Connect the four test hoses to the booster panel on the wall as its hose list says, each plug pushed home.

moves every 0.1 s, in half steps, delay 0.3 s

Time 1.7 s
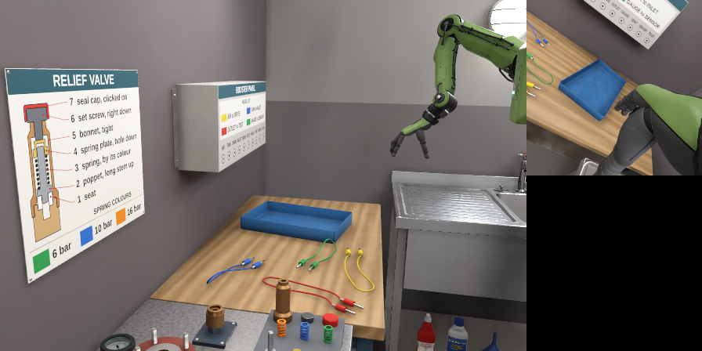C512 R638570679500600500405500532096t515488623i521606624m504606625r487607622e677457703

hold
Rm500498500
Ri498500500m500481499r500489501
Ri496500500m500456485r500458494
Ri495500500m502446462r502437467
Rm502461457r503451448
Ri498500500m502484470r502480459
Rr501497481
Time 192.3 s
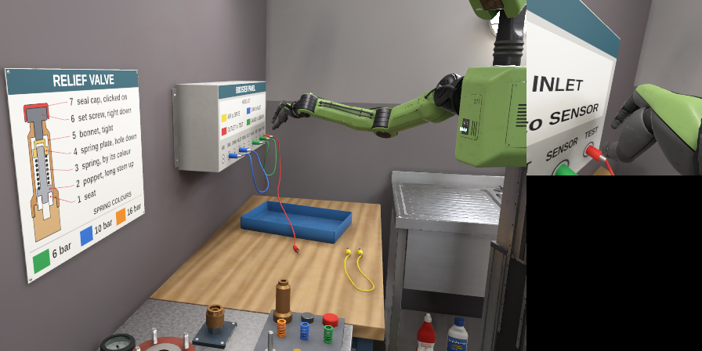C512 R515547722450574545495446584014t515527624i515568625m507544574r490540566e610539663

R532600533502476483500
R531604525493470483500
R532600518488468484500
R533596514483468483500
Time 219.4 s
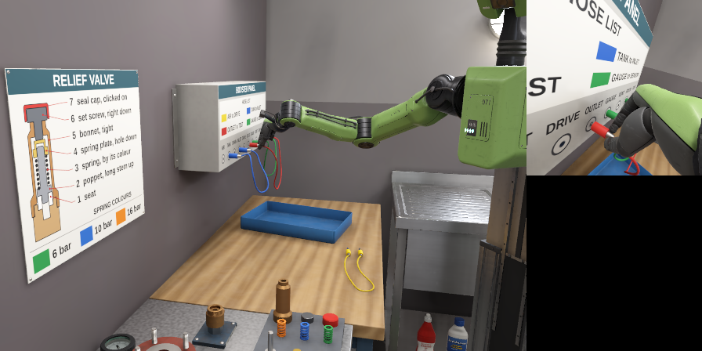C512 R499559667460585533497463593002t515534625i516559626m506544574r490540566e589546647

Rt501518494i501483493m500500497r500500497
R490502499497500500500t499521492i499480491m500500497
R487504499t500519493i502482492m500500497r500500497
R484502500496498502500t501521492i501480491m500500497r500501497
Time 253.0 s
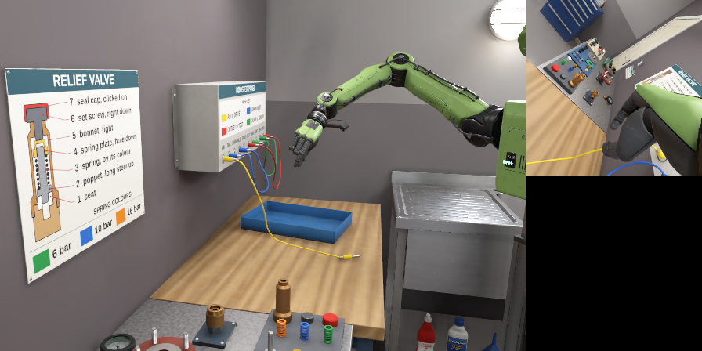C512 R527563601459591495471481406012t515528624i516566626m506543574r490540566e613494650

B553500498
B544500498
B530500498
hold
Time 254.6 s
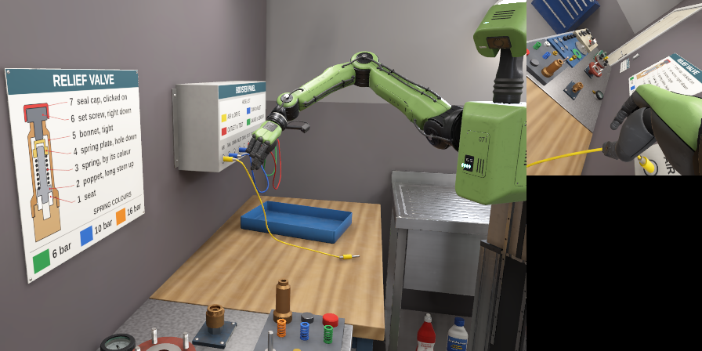C512 R496564591459591495470482406012t515528624i516566626m506543574r490540566e582494639

R501466499e500466500
R501452499e500456500
R501446499e501452499
R500446500e501452499
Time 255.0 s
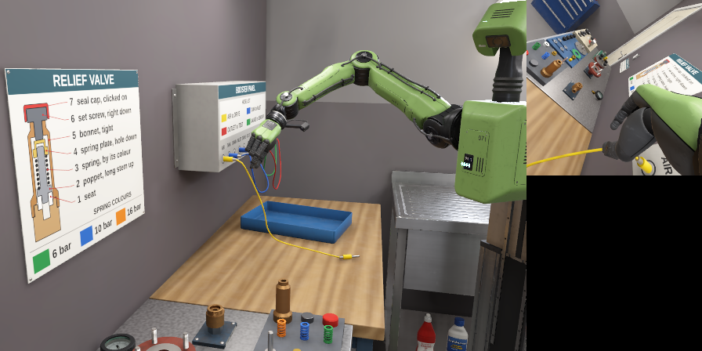C512 R495562591459591495470482406012t515528624i516566626m506543574r490540566e582493639

R501448501e500452500
R501452501e500454500
R501454501e500454500
R500462500e499458501
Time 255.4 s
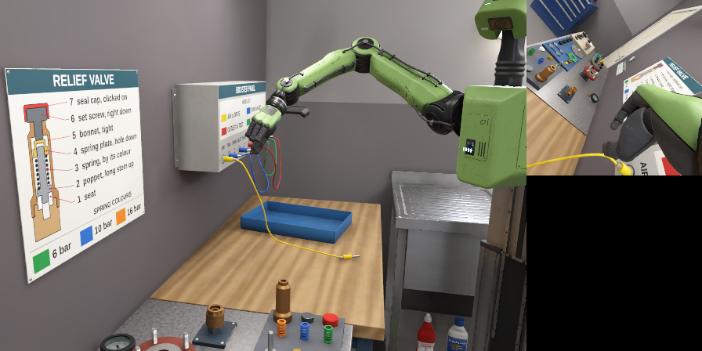C512 R495551591459591495470482406012t515528624i516566626m506543574r490540566e582483638

R501476499e499468501
hold
hold
hold
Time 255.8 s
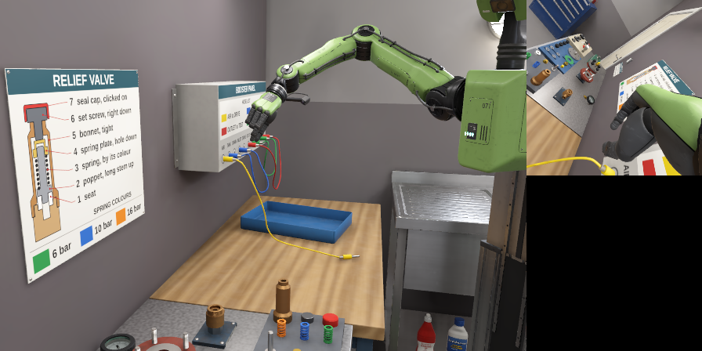C512 R495542591459591495470482406012t515528624i516566626m506543574r490540566e582473639

hold
R500498500
R504512498499502499500t500499500i500501500
R511540496498506496500
R518570497497510495500
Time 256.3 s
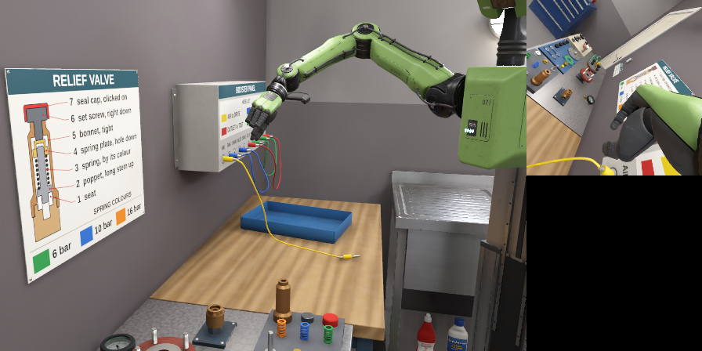C512 R496542591459591495470482406012t515528624i516566626m506543574r490540566e582472639

R527590500495514493500
R534598501495516493500
R541596502497518492500
R546594503499518492500
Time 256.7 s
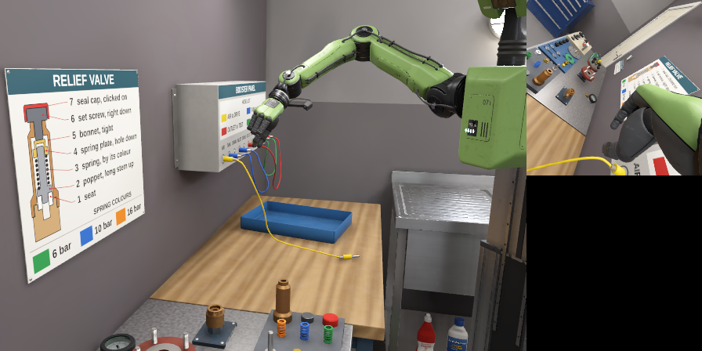C512 R498549591461592496466482408013t515527624i516566626m506543574r490540566e581475640

R550592504499518492500
R553590507499518492500
R556586512499518492500
R559584515499520492500
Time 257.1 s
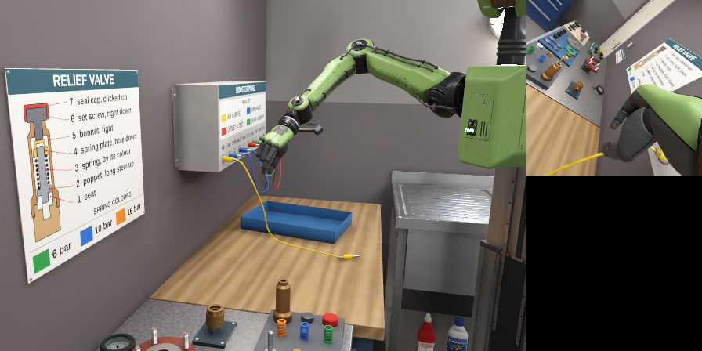C512 R506570591466594498454481413013t515527624i516567626m506543574r490540566e581485645

R566580516501520490500
R570576517501520490500
R571572520501520490500
R574570522502520489500
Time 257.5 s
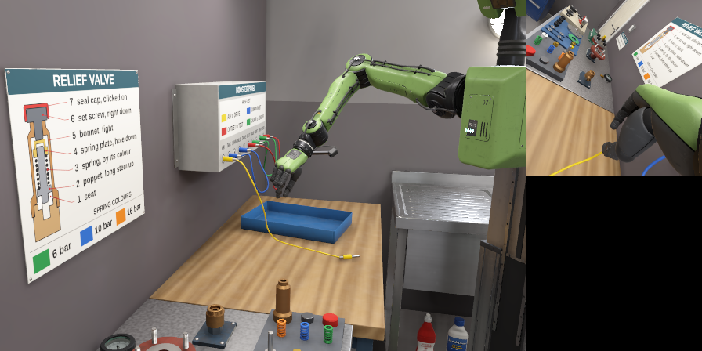C512 R517588594471596502442484420013t515527624i516567626m506543574r490540566e584497651

R577568525502520489500
R577564525504520490500
R578562526502520489500
R580560528503520487500
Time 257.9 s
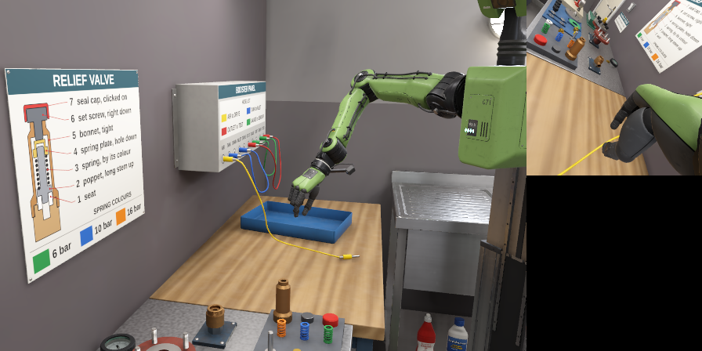C512 R533603598479598506430489430013t515527624i516567626m506543574r490540566e591509657

R580558530503522487500
R580556530503522487500
R577552528502520489500
R569546524504518490500
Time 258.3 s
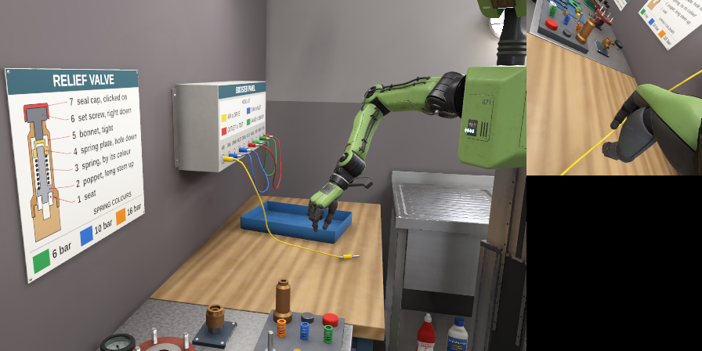C512 R549617604488599510420496441013t515527624i516567626m506543574r490540566e603521662

R558538522502514491500
R542526516502510491500
R520512507
hold
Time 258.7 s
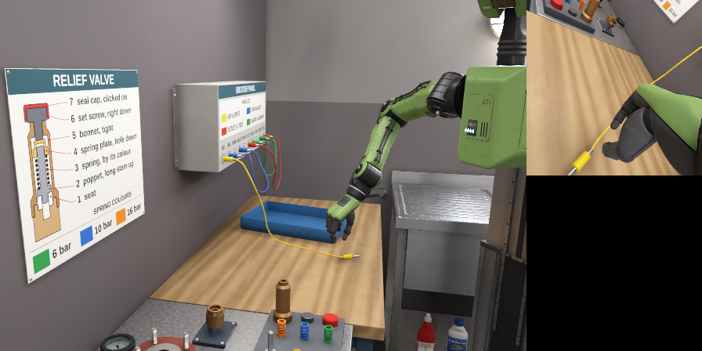C512 R565628610497599513412504453013t515527624i516567626m506543574r490540566e619532663

hold
hold
R500500500
R497498497499496499500
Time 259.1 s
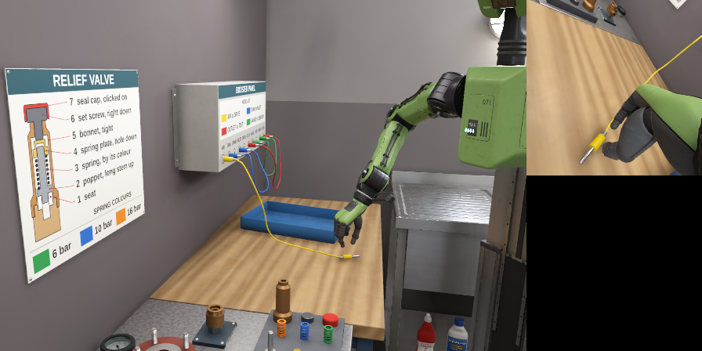C512 R571631612501599514410507457013t515527624i516567626m506543574r490540566e625535663

R493494493494486498500
R484490488491476495500
R479486484488470492500
R478484483487468491500
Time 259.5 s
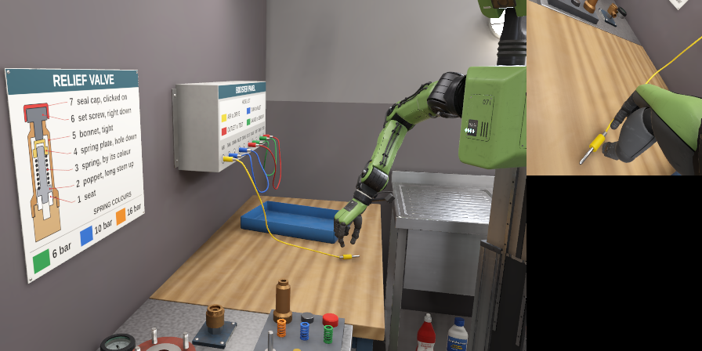C512 R571631611502599513411507455013t515527624i516567626m506543574r490540566e624534663

R478482480488466489500
R478482480488466489500
R478480480488466489500
R478476483488466487500
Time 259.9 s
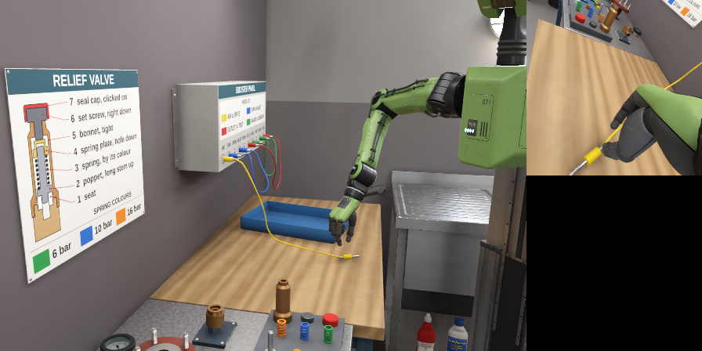C512 R566628608505600505423507436013t515527624i516567626m506543574r490540566e609523663

R478472483488466487500
R479470484489466488500
R479468484489466488500
R481464486491466486500
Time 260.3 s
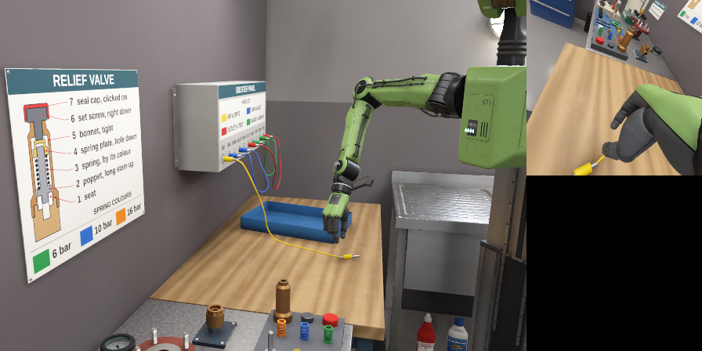C512 R562623604513599499442507419013t515527624i516567626m506543574r490540566e592514657

R482460487491466486500
R484456488491466486500
R484454488491466486500
R485450490492466488500
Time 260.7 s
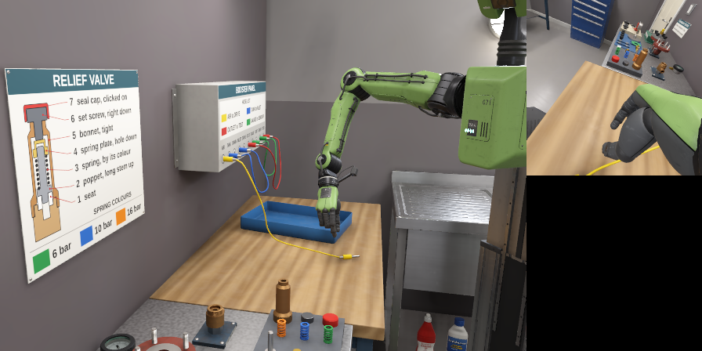C512 R558616601523597496464505407013t515527624i516567626m506543574r490540566e580506650

R487448491492464488500
R488446492492464488500
R490444491493466486500
R491446492493468486500
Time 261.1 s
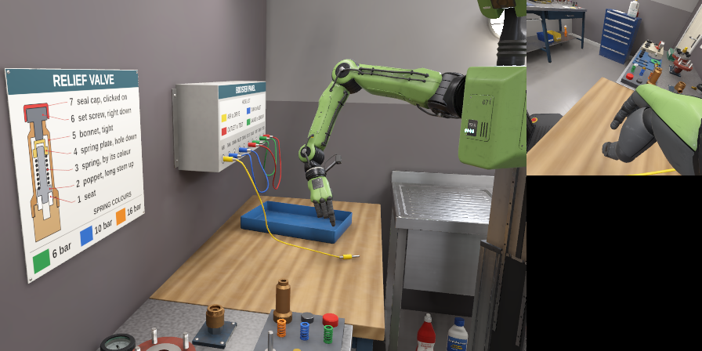C512 R555607599532595497488501401013t515527624i516567626m506543574r490540566e571500641

R493448493495468488500
R493454493494472489500
R494462495495476490500
R497474497497484495500
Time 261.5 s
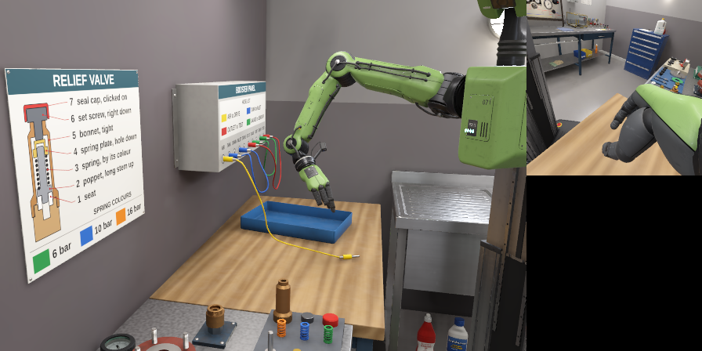C512 R553595597541591501512496401013t515527624i516567626m506543574r490540566e564494631

R499488499
R500496500
R501500501500500500500
hold
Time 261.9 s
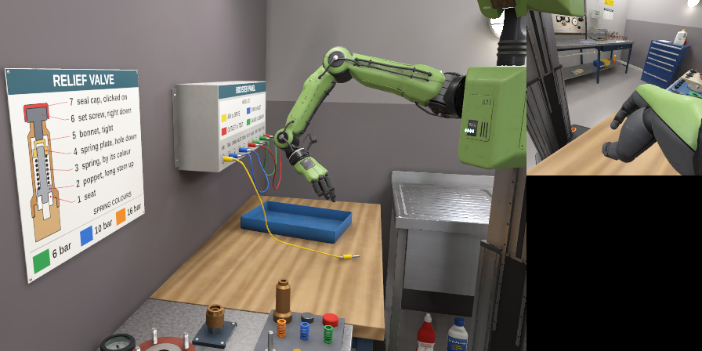C512 R552588596546589505527492404013t515527624i516567626m506543574r490540566e560491624

B500500496
B500500482
B500500464
B500500450
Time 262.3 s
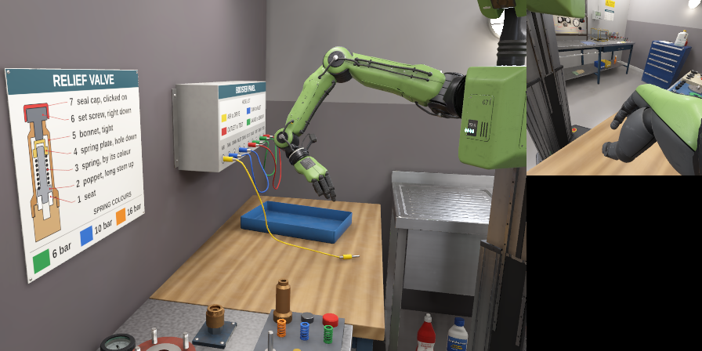C512 R552588597546589505527491404013t515527624i516567626m506543574r490540566e560491624

B500500450
B500500461
B500500480
hold
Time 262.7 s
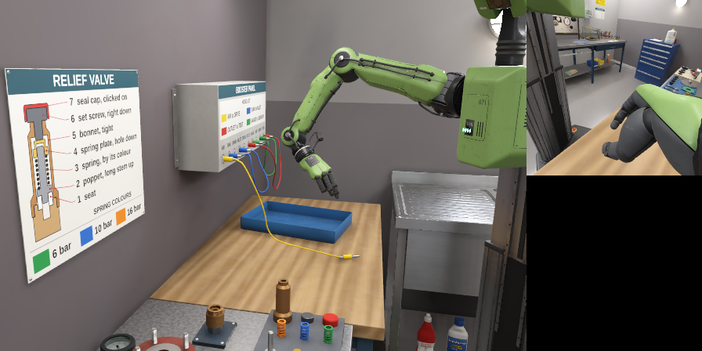C512 R558588608546589500517492402013t515527624i516567626m506543574r490540566e567491633

hold
hold
hold
hold
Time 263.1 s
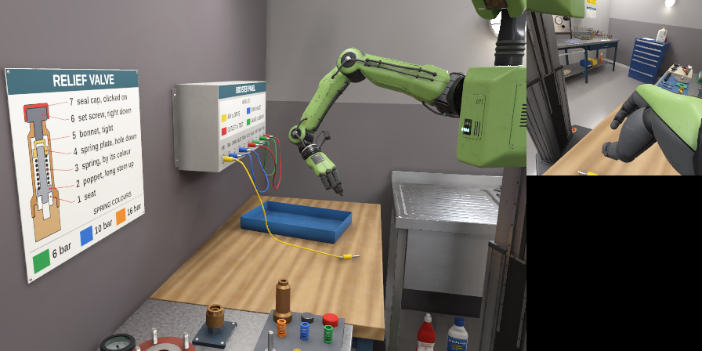C512 R561588613546589498511491401013t515527624i516567626m506543574r490540566e574491640

hold
hold
hold
R500506500
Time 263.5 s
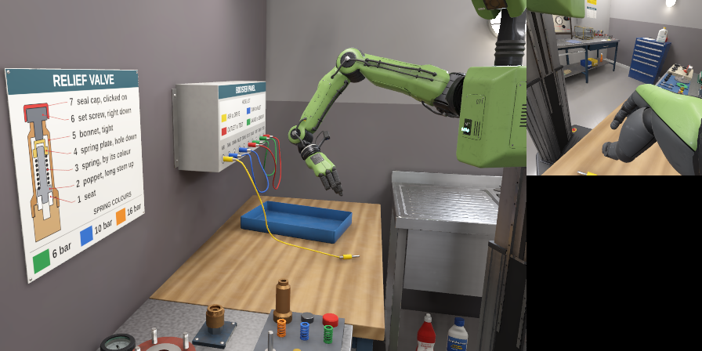C512 R561588613546589498512491401013t515527624i516567626m506543574r490540566e574491639

R500516500e500516500
R500528500e500530500
R499538499e500540500
R499548499e499544499
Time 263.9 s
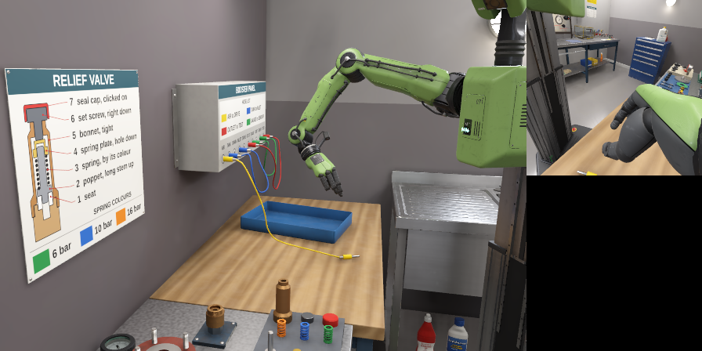C512 R561589613546589498512492401013t515527624i516567626m506543574r490540566e573491639

R499558499e499550499
R500556500e499550499
R499552499e500548500
R499548499e500546500
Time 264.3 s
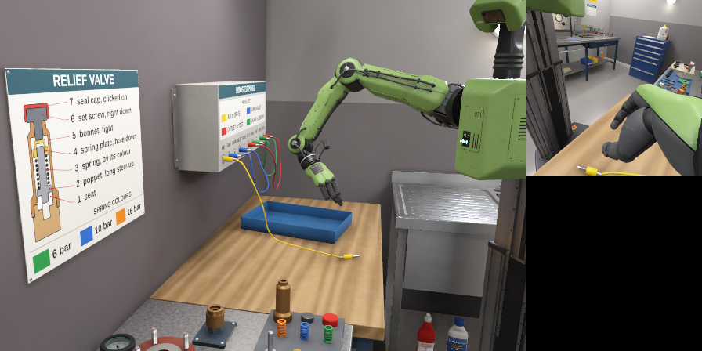C512 R561598613546589498512492401013t515527624i516567626m506543574r490540566e573498639

R499546499e500546500
R499548499e500546500
R499548499e500546500
R499548499e500546500
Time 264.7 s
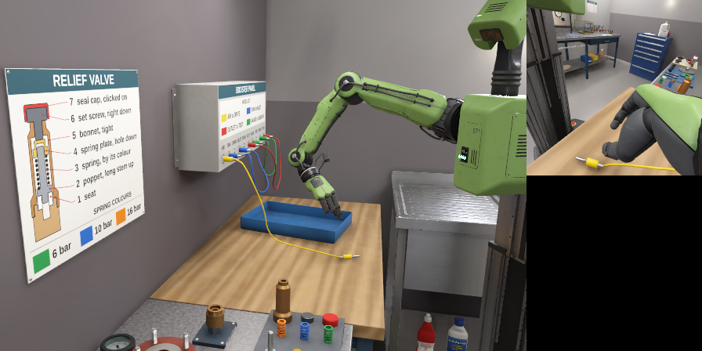C512 R561609613545589499512492401013t515527624i516567626m506543574r490540566e573509639

R499548499e500546500
R499548499e500546500
R499548499e500546500
R499548499e500546500
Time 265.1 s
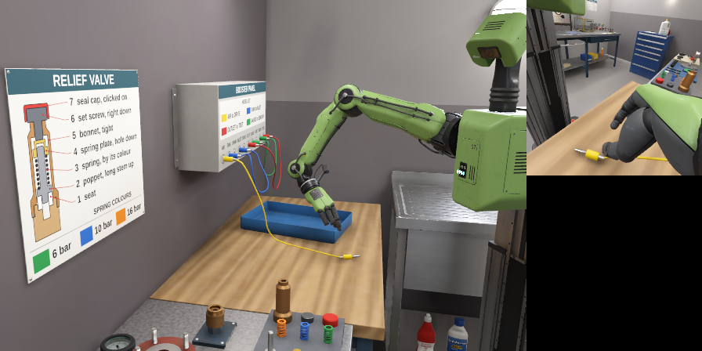C512 R561619613545589498512492401013t515527624i516567626m506543574r490540566e573519639

R499546499e500546500
R499538499e501542501
R499526499e501532501
R499514499e501516501
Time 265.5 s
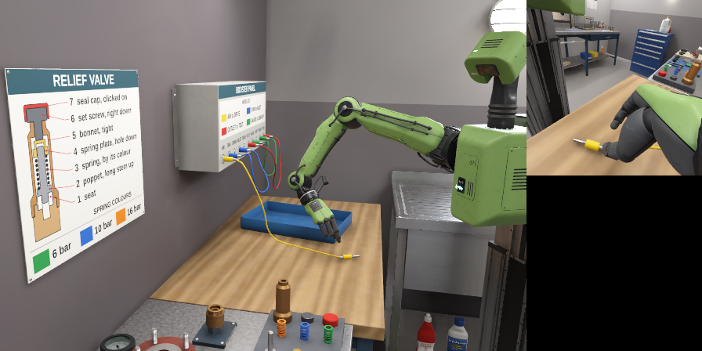C512 R561629613545589498512492401013t515527624i516567626m506543574r490540566e573529639

hold
hold
R509504492501498499500
R516510485503496497500
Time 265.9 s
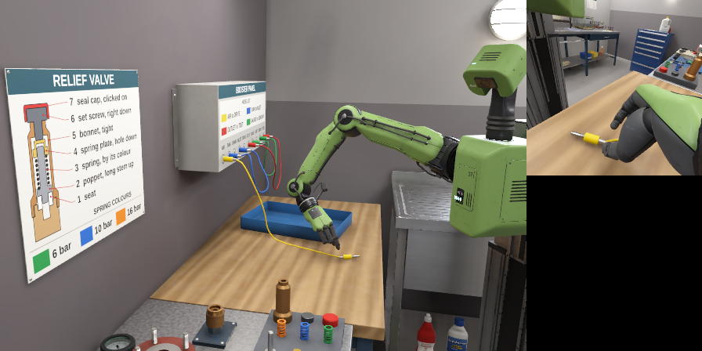C512 R561633613546589498512492401013t515527624i516567626m506543574r490540566e574535639

R513510488503496497500
hold
hold
hold
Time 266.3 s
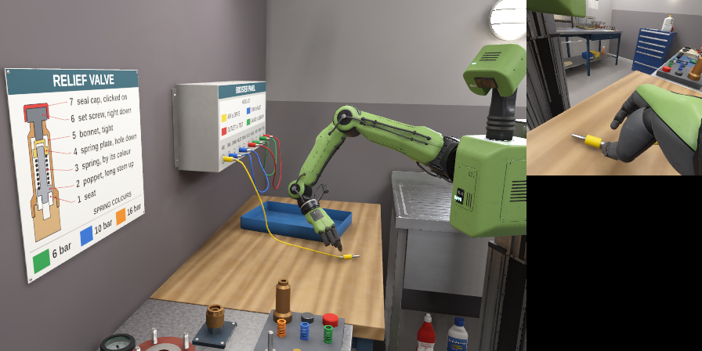C512 R563634611547588499513492401013t515527624i516567626m506543574r490540566e573536638

hold
R507518501501500501500
R513534501504498504500
R513540501507498504500
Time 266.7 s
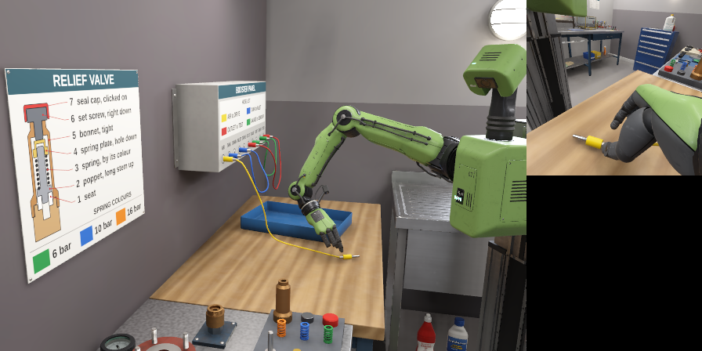C512 R563635611547588500514493401013t515527624i516567626m506543574r490540566e572536638

R508532499507498504500
R504518498506500502500
hold
hold
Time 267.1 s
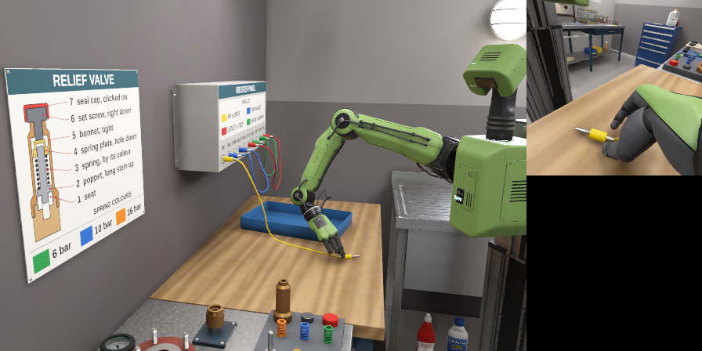C512 R565641612546589503515496401013t515527624i516567626m506543574r490540566e571538637

hold
R500500500t500505500i500494500
R500502500
Rt499505500i500493500
Rt499505500i500493500
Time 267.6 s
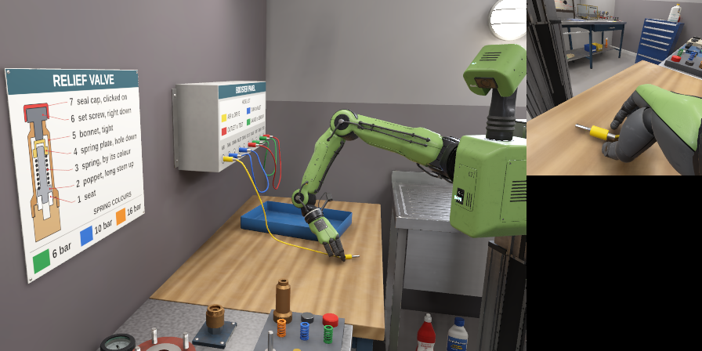C512 R565642611545589505514498401013t516527624i516566626m506543574r490540566e570539636

Rt499505500i501493500
Rt499506499i501492499
Rt499506499
Rt499504499
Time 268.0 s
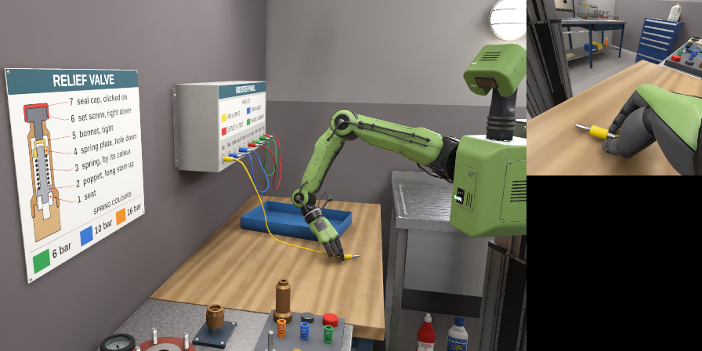C512 R565643611545589505514498401004t516532625i516557626m506543574r490540566e570539636

Rt499510497i501491497m500500499r500500499
Rt500515495i503486494m500500497r500500497
Rt500516495i503484494
Rm500500497r500500497
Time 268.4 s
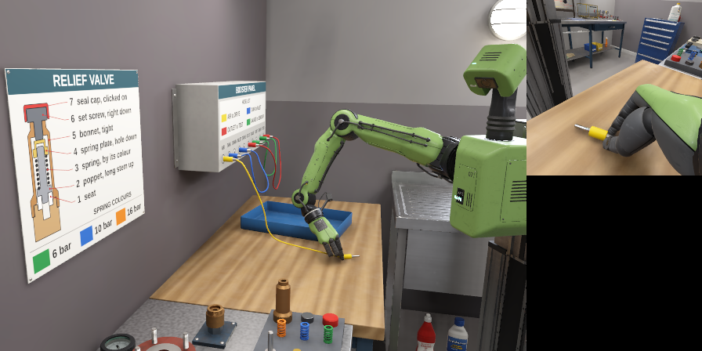C512 R565643611545589505514498401000t516534625i516554626m506543574r490540566e570539636

Ri502484494m500500497r500500497
Rt500516495m500500497
Ri501484493m500500497r500500497
hold
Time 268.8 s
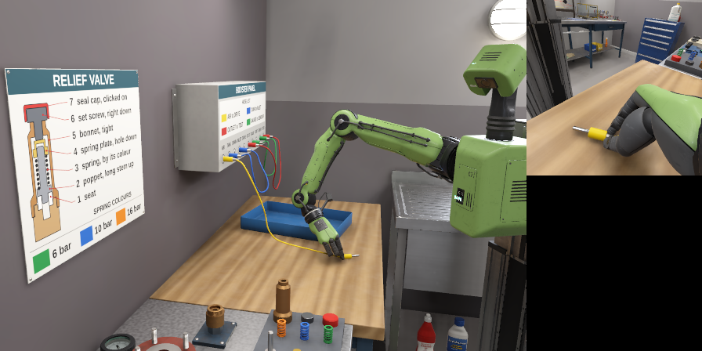C512 R565643611545589505515498401000t516535625i518553626m506544570r490540562e570539636

Ri500484493m500500497r500501497
hold
Rm500500497
Rm500501498r500501499
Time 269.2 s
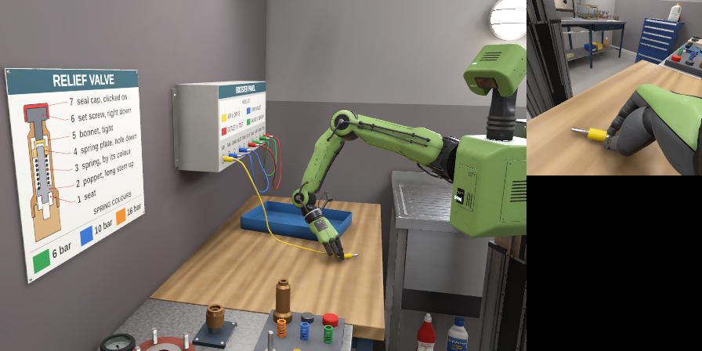C512 R565643611545589505514498401000t516535625i517552626m506544567r490540559e570539636

hold
hold
Ri503484494m500501499r500501499
R501496501499500499500
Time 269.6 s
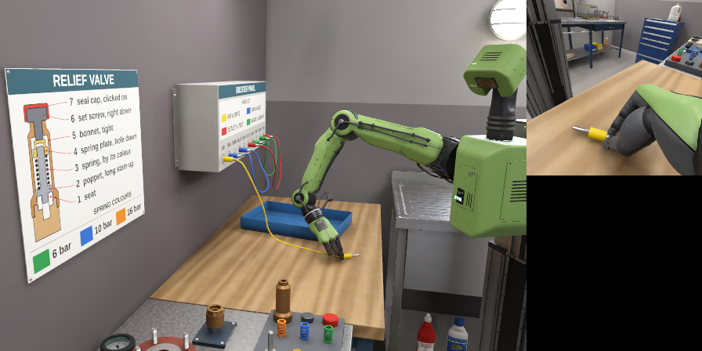C512 R565642611545589505514498401000t516534625i517552626m506544563r490542557e570539636

R501476501489498498500
R502452504479500497500t502514496i497487495
R498440509477512499500t502504499i496498499
R492442509479524503500t504507498i498493497
